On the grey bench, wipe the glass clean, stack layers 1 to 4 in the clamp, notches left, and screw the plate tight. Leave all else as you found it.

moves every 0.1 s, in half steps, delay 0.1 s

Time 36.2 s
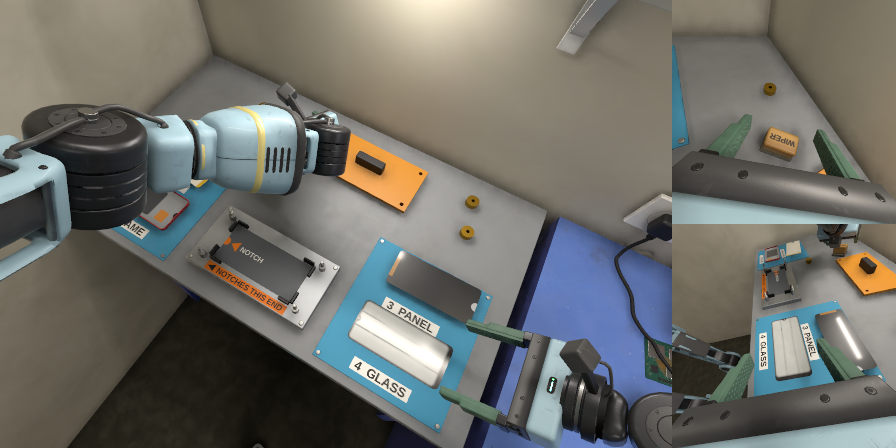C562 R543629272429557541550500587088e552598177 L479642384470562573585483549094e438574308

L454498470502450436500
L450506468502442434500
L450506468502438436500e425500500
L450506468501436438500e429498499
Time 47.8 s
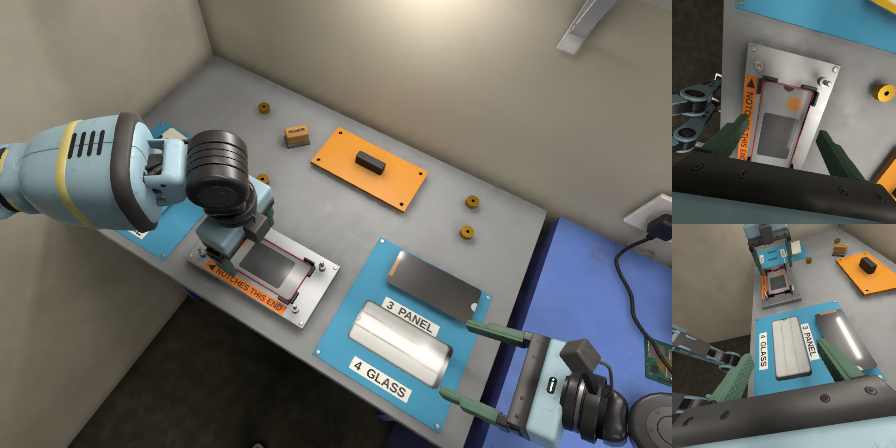C562 R543629272429557541550500587088e552598177 L464642321500600501552500585094e390576302

L434496587500506500500
L429496591500506500500
L429496591500506500500
L429496591500506500500
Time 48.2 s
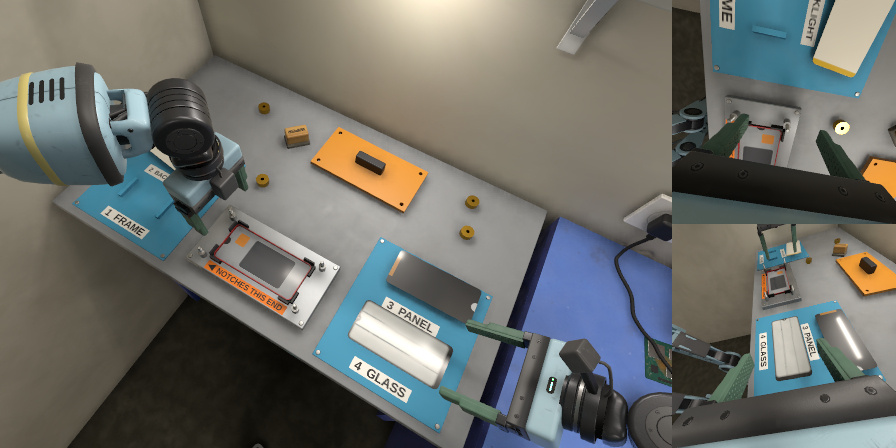C562 R543629272429557541550500587088e552598177 L451641338500600500555500583094e384567303

L432498591500508500500
L432496591500508500500
L432496588500506500500
L437498581501506501500
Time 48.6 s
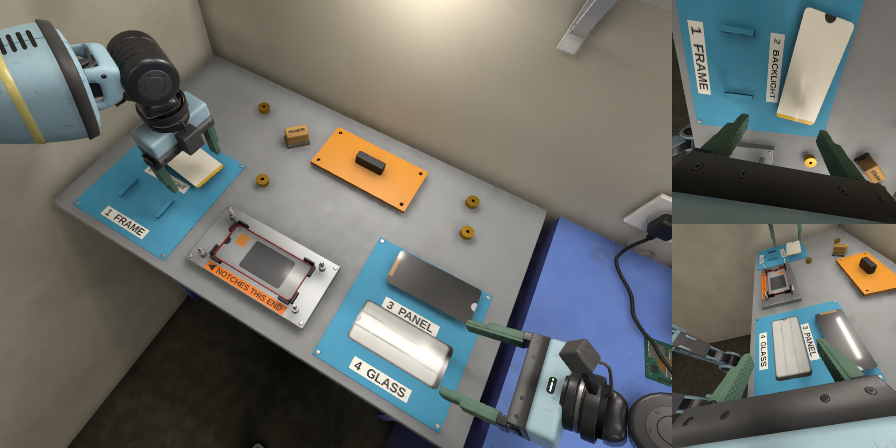C562 R543629272429557541550500587088e552598177 L434640360500600499560500580094e384564305

L451504564
L468512545500504500500
L484516524
L494516508
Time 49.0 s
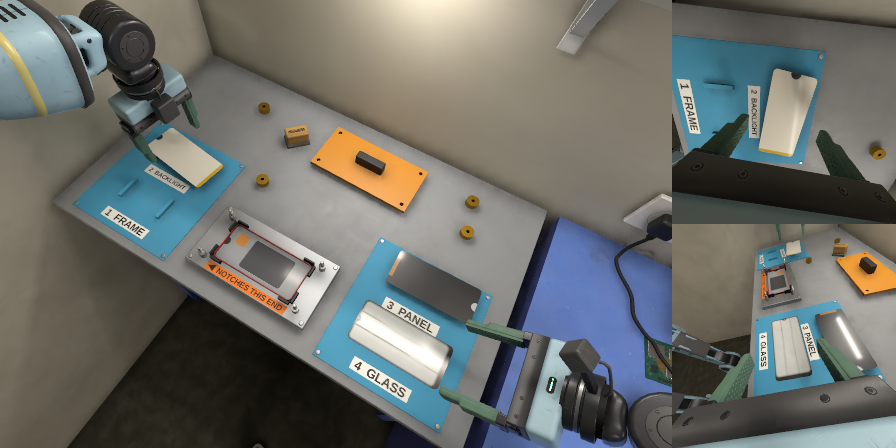C562 R543629272429557541550500587088e552598177 L426641370500600499562500578094e389566307

L500510500
L500506500
hold
hold
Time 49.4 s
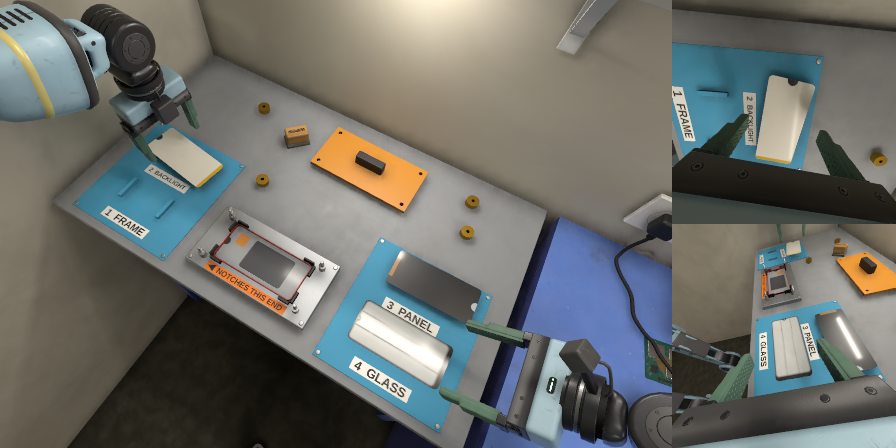C562 R543629272429557541550500587088e552598177 L426643370500600500562500578094e389567307

hold
hold
hold
L500512500501500501490
L501524499
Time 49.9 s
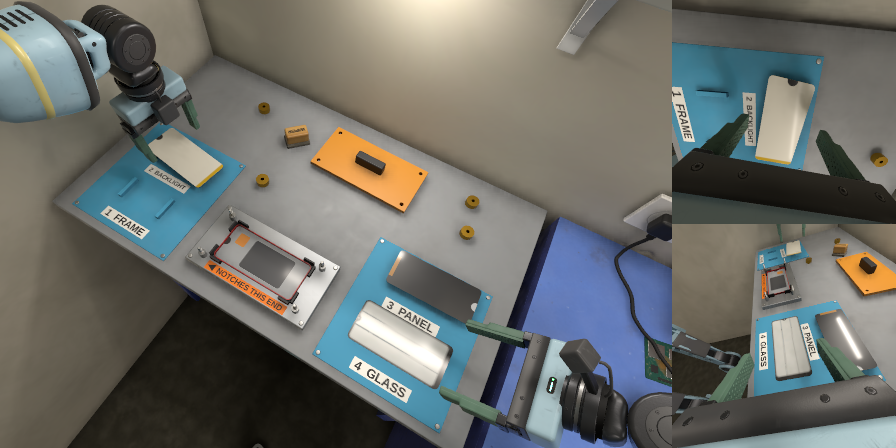C562 R543629272429557541550500587088e552598177 L426645370499600500562500578085e389567306

L500532497
L500532500
L500528500
L501518499
